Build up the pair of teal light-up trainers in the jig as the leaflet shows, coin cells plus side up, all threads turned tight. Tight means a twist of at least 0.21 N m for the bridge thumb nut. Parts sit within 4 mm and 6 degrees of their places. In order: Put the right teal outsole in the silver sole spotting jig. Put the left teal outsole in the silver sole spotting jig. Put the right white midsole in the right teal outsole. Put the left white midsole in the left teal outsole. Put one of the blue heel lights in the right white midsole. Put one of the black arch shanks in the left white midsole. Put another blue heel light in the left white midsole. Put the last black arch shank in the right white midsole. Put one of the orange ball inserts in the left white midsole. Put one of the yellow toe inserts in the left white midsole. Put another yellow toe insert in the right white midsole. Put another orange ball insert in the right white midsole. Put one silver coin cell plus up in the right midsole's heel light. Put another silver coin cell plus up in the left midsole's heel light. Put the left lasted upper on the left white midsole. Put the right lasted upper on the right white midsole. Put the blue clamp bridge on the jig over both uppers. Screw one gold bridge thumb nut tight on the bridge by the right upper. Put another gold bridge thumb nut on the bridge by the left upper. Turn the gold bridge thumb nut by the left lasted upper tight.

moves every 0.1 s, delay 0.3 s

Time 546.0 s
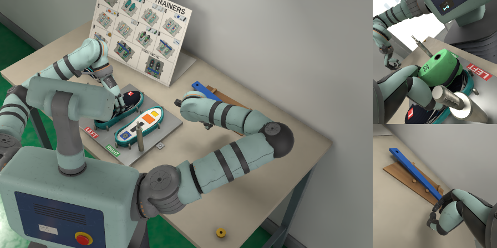C550 R524780485499600500580501561000t515531590i515547592m505536562e557715420 L438780507492599493428499569049t513491605i518430605m504429605e366760498

L499478499t500505500i500496500m500497500
L500466499t500502500i500498500m500499500
L499455500500499500500m500502500
L497448503500497500500i500501500
L495449509499493500500
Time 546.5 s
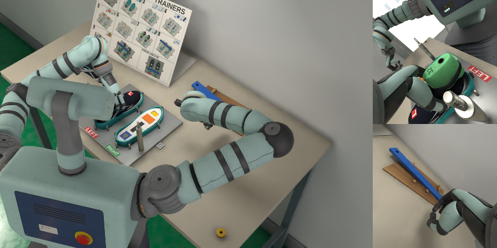C550 R524780485499600500580501561000t515531590i515547592m505536562e557715420 L438773508492599493428499569058t513496605i518426605m504425605e366754499

L490465522499483500500
L484485535500474500500
L481501541500470499500e485507497
L480511542500469499500
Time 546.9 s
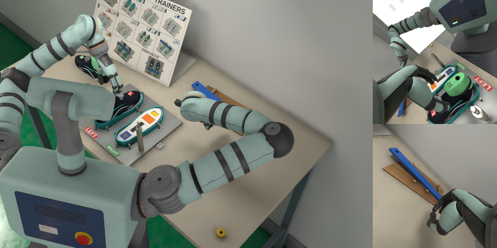C550 R524780485499600500580501561000t515531590i515547592m505536562e557715420 L437752511492599492422499562056t513495605i518427605m504427605e365739501

L481515541500468500500
L481515541501468500500
L481515541501469500500
L481516541501469500500
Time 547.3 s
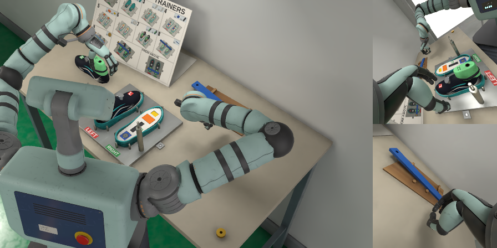C550 R524780485499600500580501561000t515531590i515547592m505536562e557715420 L429754529497599488402500521056t513495605i518427605m504427605e357742499

L481515542501468500500
L482515541501469500500
L483514537501471500500
L485512532501474500500
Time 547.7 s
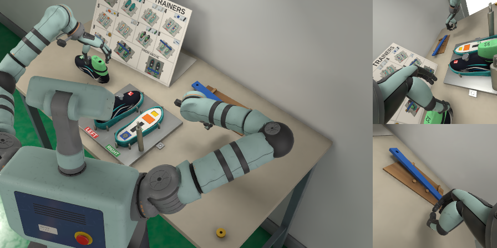C550 R524780485499600500580501561000t515531590i515547592m505536562e557715420 L421761548503599488404499473056t513495605i518427605m504427605e353745498

L489509524501481500500
L493506515502488500500
L496503506502494500500
hold
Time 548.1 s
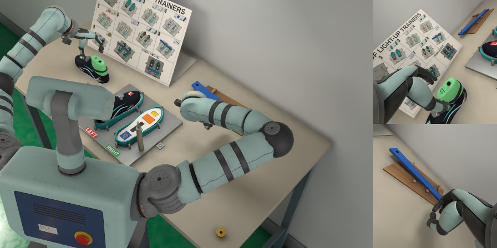C550 R524780485500600500580501561000t515531590i515547592m505536562e557715420 L415767564508599489422499437056t513495605i518427605m504427605e353745498

L500499499
hold
L500500499t499503500i500497500m500497500
L500507498i500496500m500496500
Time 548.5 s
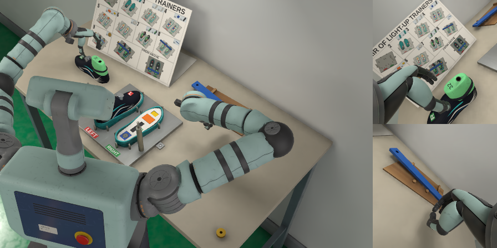C550 R524780485500600500580501561000t515531590i515547592m505536562e557715420 L414768567509599491428500431056t513495605i518427605m504427605e353746498

L500515498
L500524498500500500500t500502500
L500531497
L500529497
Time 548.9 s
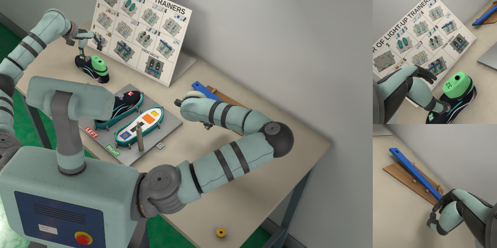C550 R524780485499600500580501561000t515531590i515547592m505536562e557715420 L414772567509599491428500431062t513498605i518424605m504424606e353748497

L500524498
L500518499
L499513499
L499506498
